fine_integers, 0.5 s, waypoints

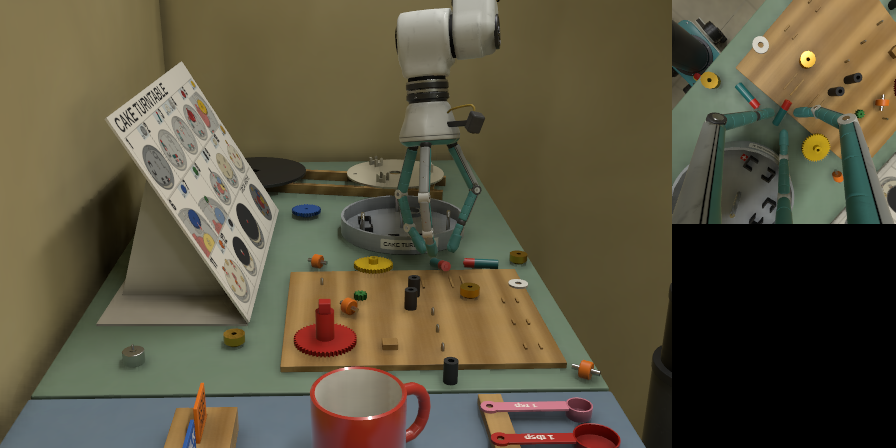R 447 146 40, -9 24 -97, 94 35 0, 34, tips 0 -23 200, 20 12 200, -20 12 200. Base. Camera 442 1190 459, 13 -93 -35, -99 -14 -1
44728,14579,3967,-16648,-23971,-2224,3387,0,-2311,19980,2038,1158,19978,-2039,1158,19977,0,0,0

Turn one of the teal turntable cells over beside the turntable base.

44553,15240,1941,-16430,-24073,-2074,3320,0,-2248,19933,2036,1158,19933,-2036,1159,19933,-1,8,3
